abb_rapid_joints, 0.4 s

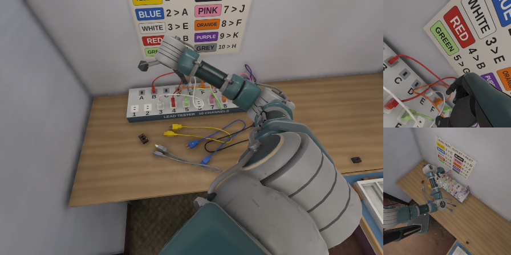R joints 24 52 -18 105 15 -98 46, 521 -429 202, -14 -27 -95, 79 -61 6, 31, tips 15 15 125, 15 79 126, 6 43 75, -10 40 66, -22 39 60. Torso joints 785. Base. Head -45 57. Camera 102 -55 692, 38 -38 -84, -71 -71 0
MoveAbsJ [24.4,51.7,-17.6,104.9,14.8,-97.7,45.9], vmax, fine, tool0;
g_MoveTo 31.2;
Set_thumb [14.8,15.2,124.5];
Set_index [14.6,79.5,125.7];
Set_middle [6.5,43.4,74.8];
Set_ring [-9.7,40.1,66.2];
Set_little [-21.6,38.9,59.9];
Set_torso [784.7];
Set_base [0.0,0.0,0.0];
Set_head [-44.8,57.3];

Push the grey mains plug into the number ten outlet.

MoveAbsJ [32.2,56.0,-15.6,117.7,23.6,-114.7,46.3], vmax, fine, tool0;
g_MoveTo 30.7;
Set_thumb [15.0,15.2,124.5];
Set_index [14.6,78.9,125.8];
Set_middle [6.5,43.4,74.7];
Set_ring [-9.7,40.0,66.2];
Set_little [-21.4,38.9,60.0];
Set_base [-0.1,0.1,0.0];
